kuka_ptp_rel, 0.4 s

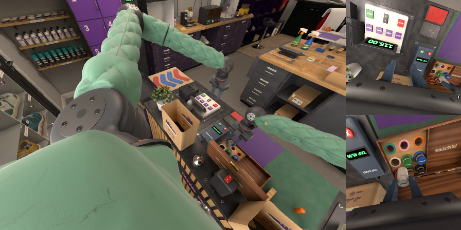R joints 79 12 -106 96 -83 74 84, 587 162 1020, -34 1 -94, -3 -100 0, 29. L joints 105 64 -124 110 89 -68 44, 703 430 1133, 0 0 -100, 0 -100 0, 40. Torso joints 940. Base. Head 55 50. Camera 111 70 1694, 36 52 -77, 82 -57 -1

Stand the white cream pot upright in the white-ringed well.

R: PTP_REL {A1 -3.17, A2 -2.70, A3 -1.42, A4 -4.69, A5 -1.91, A6 -1.76, A7 -1.46}
R: GRIP(26.0)
L: PTP_REL {A1 0.03, A2 -0.08, A3 0.01, A4 0.10, A5 -0.06, A6 -0.05, A7 0.19}
